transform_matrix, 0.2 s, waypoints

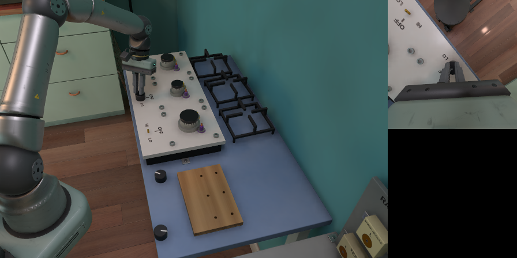R 574 68 103, -29 -4 -96, -16 99 0, 11. Base. Camera -192 -582 854, 63 35 -69, 48 -88 0
matrix: -0.944 -0.156 -0.290 0.574 -0.149 0.988 -0.044 0.068 0.293 0.002 -0.956 0.103; gripper: 0.011
base: 0.000 0.000 0.000

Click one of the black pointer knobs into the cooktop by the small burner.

matrix: -0.944 -0.156 -0.291 0.574 -0.149 0.988 -0.045 0.068 0.295 0.001 -0.956 0.103; gripper: 0.000
